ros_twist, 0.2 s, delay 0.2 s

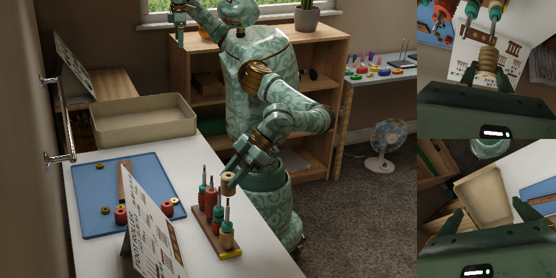R 351 -101 411, 1 0 -100, -1 100 0, 110. L 301 731 256, 65 14 -75, -21 98 0, 42. Base. Camera 522 1743 933, -14 -87 -47, -99 16 1

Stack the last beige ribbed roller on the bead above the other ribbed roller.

right_twist: {linear: {x: 0.000, y: 0.000, z: 0.000}, angular: {x: 0.00, y: 0.00, z: 0.00}}
right_gripper: {position: 0.110}
left_twist: {linear: {x: 0.002, y: 0.003, z: -0.115}, angular: {x: 0.00, y: 0.00, z: 0.00}}
left_gripper: {position: 0.032}
cmd_vel: {linear: {x: 0.000, y: 0.000}, angular: {z: 0.00}}
